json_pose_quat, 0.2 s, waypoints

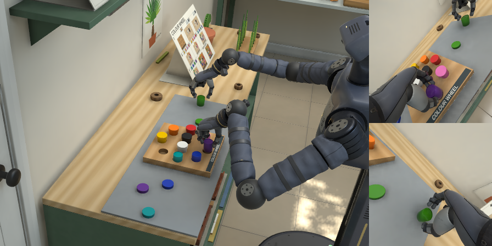R 632 -318 60, 0 0 -100, 99 17 0, 44, tips 15 17 124, 24 76 125, 6 76 125, -10 40 66, -21 39 60. L 515 43 77, 0 0 -100, -93 36 0, 31, tips 15 -23 125, 25 -69 126, 6 -70 126, -10 -43 56, -22 -42 51. Base. Camera 277 1461 1111, 19 -81 -55, -96 -27 7
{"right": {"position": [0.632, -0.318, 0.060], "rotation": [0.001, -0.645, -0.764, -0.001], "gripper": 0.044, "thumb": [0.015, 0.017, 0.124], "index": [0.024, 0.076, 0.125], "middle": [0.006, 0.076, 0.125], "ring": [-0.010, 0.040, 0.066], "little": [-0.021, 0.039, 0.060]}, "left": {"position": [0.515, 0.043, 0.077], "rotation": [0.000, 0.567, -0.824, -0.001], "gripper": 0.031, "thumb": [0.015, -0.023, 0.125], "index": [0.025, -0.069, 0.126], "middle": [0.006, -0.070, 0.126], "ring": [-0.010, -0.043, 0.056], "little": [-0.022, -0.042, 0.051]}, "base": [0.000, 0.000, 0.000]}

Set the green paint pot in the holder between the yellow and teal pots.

{"right": {"position": [0.632, -0.318, 0.048], "rotation": [0.000, -0.645, -0.764, -0.001], "thumb": [0.014, 0.016, 0.124], "little": [-0.021, 0.040, 0.059]}, "left": {"position": [0.515, 0.043, 0.060], "rotation": [0.001, 0.567, -0.824, -0.002], "gripper": 0.014, "thumb": [0.016, -0.038, 0.122], "index": [0.023, -0.062, 0.124], "middle": [0.006, -0.062, 0.124], "ring": [-0.010, -0.041, 0.062], "little": [-0.021, -0.041, 0.055]}}
